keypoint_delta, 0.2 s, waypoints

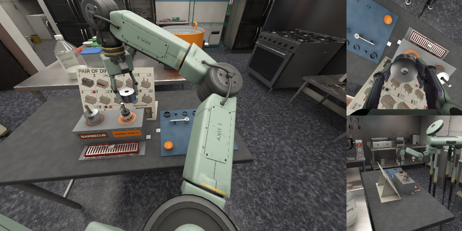R -184 273 415, 0 100 -1, -84 0 -55, 56. Base. Camera 1334, 0 69 72, 100 0 0

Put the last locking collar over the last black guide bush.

R472497500477500514521501490
